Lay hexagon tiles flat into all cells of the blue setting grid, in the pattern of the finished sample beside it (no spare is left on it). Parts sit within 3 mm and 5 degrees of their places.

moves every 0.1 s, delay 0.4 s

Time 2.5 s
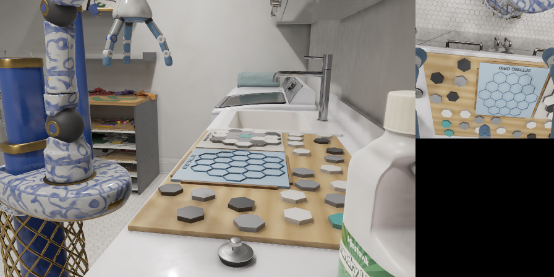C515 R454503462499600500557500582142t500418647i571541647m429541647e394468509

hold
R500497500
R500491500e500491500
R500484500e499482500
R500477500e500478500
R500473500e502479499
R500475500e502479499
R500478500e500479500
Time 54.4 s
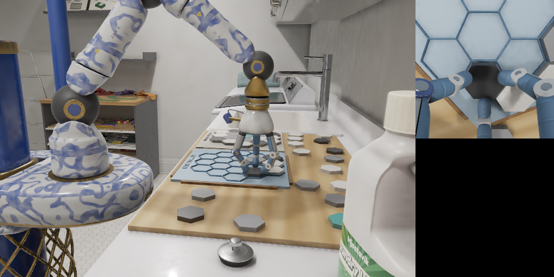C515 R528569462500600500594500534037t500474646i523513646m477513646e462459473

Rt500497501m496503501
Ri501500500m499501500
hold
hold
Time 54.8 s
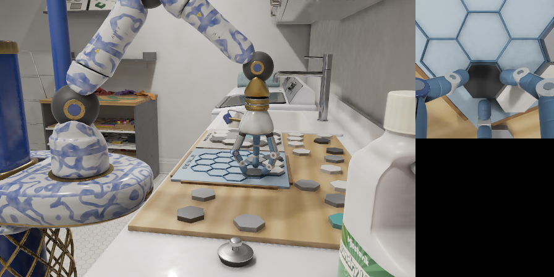C515 R527569462500600500594500534048t500467646i528516647m472516647e462459473

R500495500
R499490499
R496486496500502500500
R491485491500504500500
R482489484500505500500
R474494476500506500500
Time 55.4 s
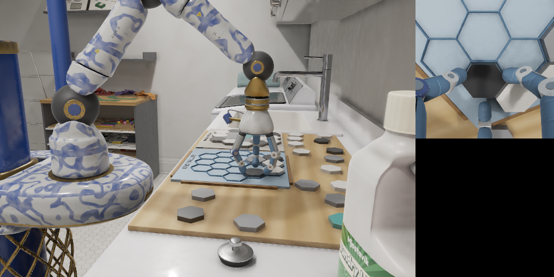C515 R528568462500600500594500534050t500467647i529516647m471517647e461458473

R468498470500507500500
R465500467500507501500
R463502466500506501500
R464504467500506501500
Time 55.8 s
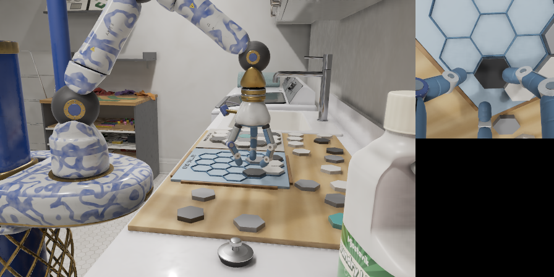C515 R522563457501600500596499529050t500467647i529516647m471517647e454454470

R467507469499507501500
R471509473499507500500
R479510481500505500500
R487509488500504501500
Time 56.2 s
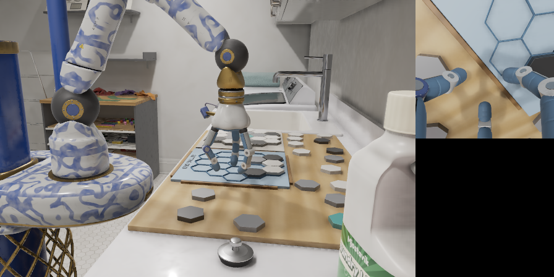C515 R506563443500600501598499519050t500467647i529516647m471517647e445450464

R495506494
hold
hold
hold
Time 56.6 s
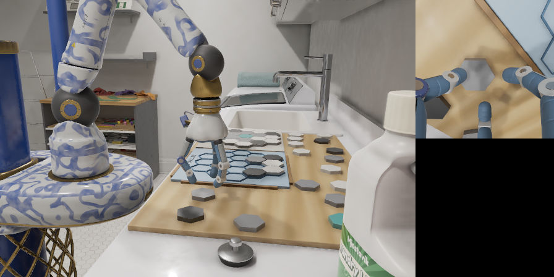C515 R495567433501600501599499510050t500467647i529516647m471517647e442449462

R499504500
R498508500500501500500
R499509500
R500507500t500503500i497499500m502498500
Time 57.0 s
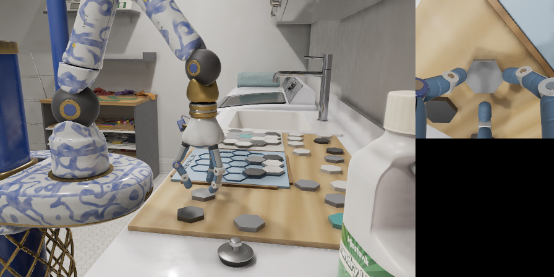C515 R494568432500600500600500509050t500467647i529516647m471517647e443449462

R500504500t500505500i495498500m504497500
R500502500t500505500m504497500
R500501500t500505500i499499500m502499500
Rt500506498i492495497m508496497
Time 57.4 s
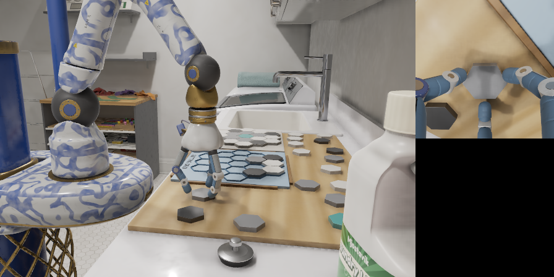C515 R494571432500600500600500508049t500467647i528516647m472516647e445450462

hold
R501500500t500507498i491495497m509495497
hold
R500501500i493496498
Rt500504499i492496498m508496498
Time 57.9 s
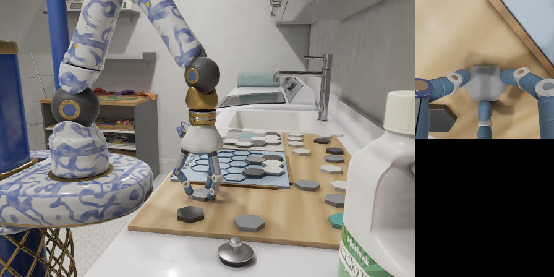C515 R494572432500600500600500508042t500471647i525514646m475515646e446450462

Rt500505498i491495497m509495497
Ri490494496m510495496
Rt500506498i489494496m511494496
Rt500507497i488493495m513493495
R500501500t500508497i487493495m514493495
R500500500t500509497i485492494m515492494
R500499500t500510496i484492493m516492493
R500498500t500511495i483491492m517491492
R500495500
R500493500t500513495i481490491m519490491
R502488505500498500500t500514494i480489490m520490490
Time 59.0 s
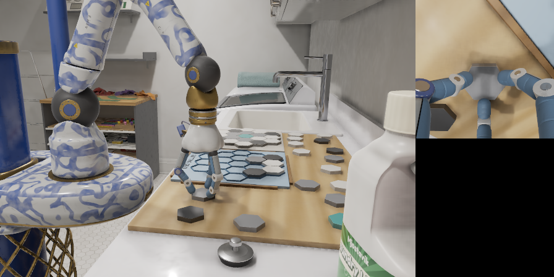C515 R494571432500600500600500508037t500475646i523513646m476513646e445450462

R505485512500497500500t500515494m521489490
R509487525500496500500i478488489m522488489
R514492535500496500500t500516493i477487488m523488488
R518496543500495500500t500517492i476487487m524487487
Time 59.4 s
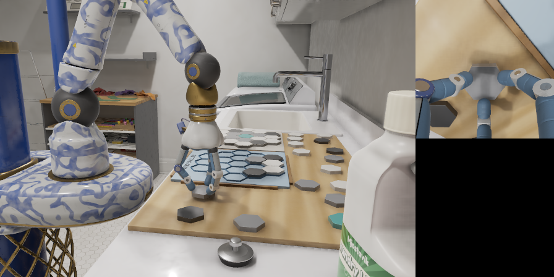C515 R494568433500600500600500509037t500475646i523513646m476513646e443449462

R520498548500495500500
R520500551500495500500t500519491i474486485m526486485e510504518
R520500550501495500500e511505519
R520500550501495500500
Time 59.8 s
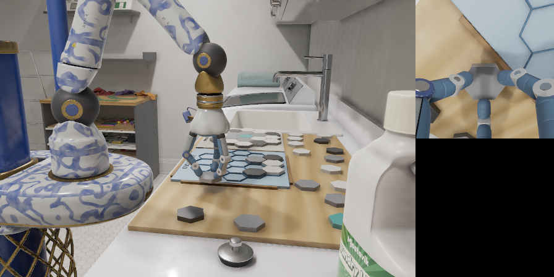C515 R500564447500600500599500516037t500475646i523513646m476513646e441449465

R520500549501496499500
R520500549501496499500
R519499548501495500500
R518499545501495500500
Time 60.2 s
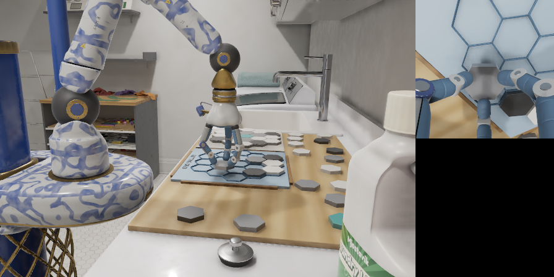C515 R509564468499600499597501523036t500475646i523513646m476513646e446451473

R516500540501495500500
R511502529500496499500
R507504516500497499500
R503503508
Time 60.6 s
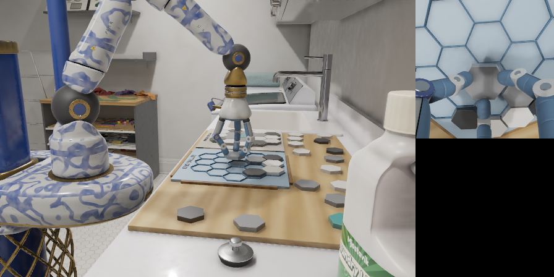C515 R518564489499600500596501529036t500475646i523513646m476513646e452455481

R501501502
hold
hold
R500501499
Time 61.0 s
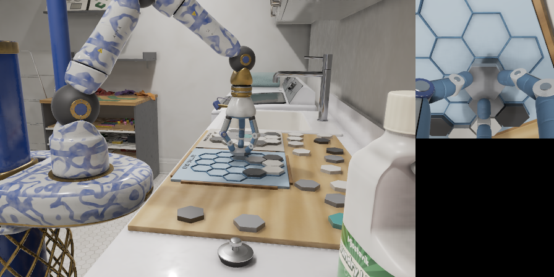C515 R522566498500600499594500534036t500475646i523513646m476513646e455458485

R500503499
R500505500500501500500
R500507500
R500506500
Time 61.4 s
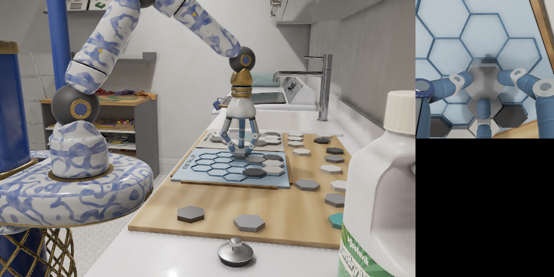C515 R522566498500600500594500534036t500475646i523513646m476513646e455458485

R500503500m526486486
Rt500513494i481490490m519490490
Rt500501499i494497497m506498497
Rt500493501i504503500m497503500
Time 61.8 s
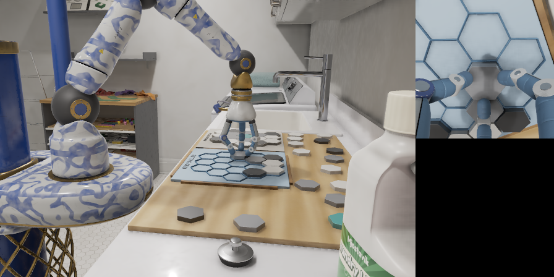C515 R522569498500600500594500533036t500475646i523513646m476513646e457458485

Rt500492501i506504500m495504500
Rt500492501i507505501m494505501
Rt500497501i504502501m496502501
Rt500499500i501501500
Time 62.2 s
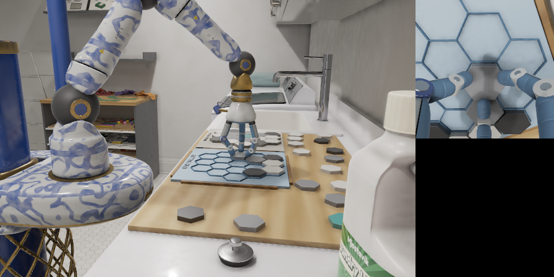C515 R522569498500600500594500533037t500474645i523513646m476513645e457458485

hold
Rm501500500
Rm501500500
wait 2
R500495500
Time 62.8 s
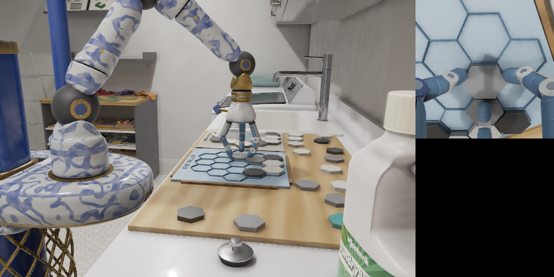C515 R522569498500600500594500533051t500467646i529517646m471517647e457458485

R501490499
R502486494500501500500
R505484487500503500500
R510487476500504500500
R514492465500505500500
R518496457500505500500
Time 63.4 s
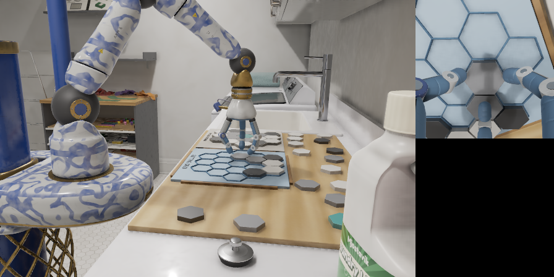C515 R522565497500600500595500532051t500467646i529517646m471517647e455457484

R520498452500505500500
R521500450500505500500e517508489
R521501450500505500500
R521500450500505500500
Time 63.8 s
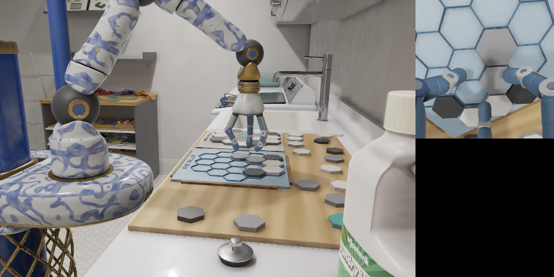C515 R528561483500600500597500526051t500467646i529517646m471517647e457457479

R520499450500505500500
R520500450499505499500
R521500451499505499500
R521500451500505500500
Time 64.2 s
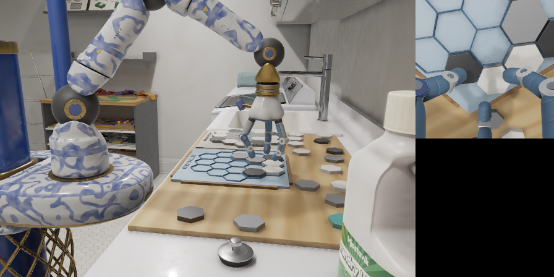C515 R537561461500600501598500518051t500467646i529517646m471517647e465461473

R521500450500505500500
R520502451499505499500
R520503452499505499500
R520505451500505499500
